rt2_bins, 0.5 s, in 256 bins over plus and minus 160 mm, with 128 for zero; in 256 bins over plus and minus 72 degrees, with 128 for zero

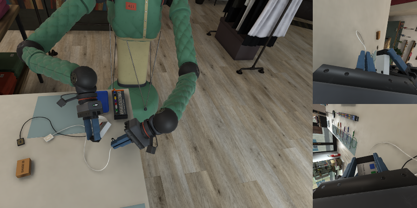R 1000 -211 123, 74 14 -66, -51 -52 -68, 50. L 1012 -136 85, 8 -84 -53, -20 -53 82, 4. Camera 1421 -114 726, -68 18 -71, 13 98 12

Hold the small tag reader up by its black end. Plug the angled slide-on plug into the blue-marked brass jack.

0 125 112 141 154 122 121 163 110 113 132 109 152 145 255
